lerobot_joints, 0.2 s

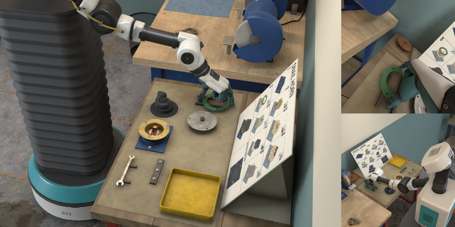R joints 46 -1 35 -4 -43 6, 668 -228 16, 0 0 -100, 100 -6 0, 72, tips 15 -12 123, 15 105 124, 6 43 74, -10 40 66, -21 39 60. Torso joints 450. Base. Camera 726 -1465 1010, -14 75 -65, 98 18 0
{"j1.pos": 45.6, "j2.pos": -0.8, "j3.pos": 34.5, "j4.pos": -4.0, "j5.pos": -43.4, "j6.pos": 5.7, "grip.pos": 75, "thumb_x.pos": 14.9, "thumb_y.pos": -12.3, "thumb_z.pos": 122.9, "index_x.pos": 15.2, "index_y.pos": 105.4, "index_z.pos": 123.6, "middle_x.pos": 6.0, "middle_y.pos": 43.3, "middle_z.pos": 74.3, "ring_x.pos": -9.7, "ring_y.pos": 39.9, "ring_z.pos": 66.3, "little_x.pos": -21.5, "little_y.pos": 39.4, "little_z.pos": 59.7, "t1.pos": 450.4, "forward.pos": 0.0, "left.pos": 0.0, "turn_left.pos": 0.0}

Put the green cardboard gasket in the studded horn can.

{"j1.pos": 45.6, "j2.pos": -0.8, "j3.pos": 34.6, "j4.pos": -4.0, "j5.pos": -43.4, "j6.pos": 5.7, "grip.pos": 61, "thumb_x.pos": 14.9, "thumb_y.pos": -3.3, "thumb_z.pos": 124.9, "index_x.pos": 15.2, "index_y.pos": 94.4, "index_z.pos": 125.6, "middle_x.pos": 6.0, "middle_y.pos": 43.8, "middle_z.pos": 74.8, "ring_x.pos": -9.7, "ring_y.pos": 39.9, "ring_z.pos": 66.4, "little_x.pos": -21.3, "little_y.pos": 39.4, "little_z.pos": 59.7, "t1.pos": 450.4, "forward.pos": 0.1, "left.pos": 0.2, "turn_left.pos": 0.0}
